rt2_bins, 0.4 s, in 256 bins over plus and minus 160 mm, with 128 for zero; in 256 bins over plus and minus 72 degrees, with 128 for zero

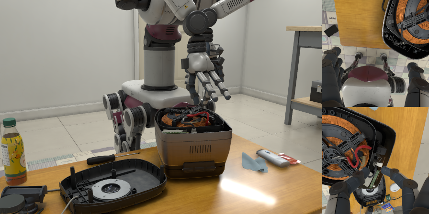R 675 -193 253, 16 1 -99, 99 2 16, 21, tips 0 -20 145, 23 103 129, 0 18 147, -23 103 129. L 460 -27 273, 0 0 -100, 0 -100 0, 126, tips 0 76 145, 23 -74 147, 0 -74 147, -23 -74 147. Camera 1438 -738 477, -85 45 -26, 47 88 1

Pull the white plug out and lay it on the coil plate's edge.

0 134 117 128 129 131 58 213 128 128 128 128 128 128 128 128 128 128 128 128 128 128 128 128 128 128 0 128 128 128 128 128 128 128 128 128 128 128 128
